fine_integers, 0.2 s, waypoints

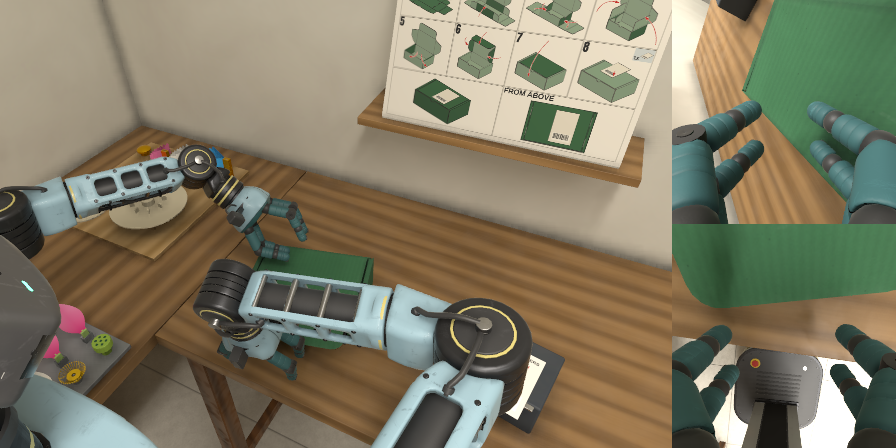R 379 9 833, 26 3 -97, 12 -99 0, 79, tips 19 -48 131, 19 48 131, -19 48 131, -19 -47 131. L 590 72 877, 9 -78 -61, -52 49 -70, 34, tips 18 26 131, 19 -25 131, -19 -25 131, -19 31 131. Base. Camera 18 -299 1509, 68 33 -66, 42 -91 -3
37905,855,83286,-30966,-1846,-4084,7940,1887,-4783,13111,1857,4777,13135,-1857,4800,13141,-1857,-4734,13149,59035,7225,87708,7840,-25759,12950,3442,1835,2557,13095,1857,-2506,13107,-1857,-2497,13088,-1857,3059,13129,0,0,0

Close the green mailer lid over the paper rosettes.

38043,919,83230,-30973,-1849,-4052,7958,1882,-4760,13113,1857,4816,13131,-1857,4805,13135,-1857,-4769,13146,58835,7286,86031,7060,-26916,13109,3498,1836,2577,13099,1857,-2521,13111,-1857,-2532,13095,-1857,5059,13129,15,-3,-1
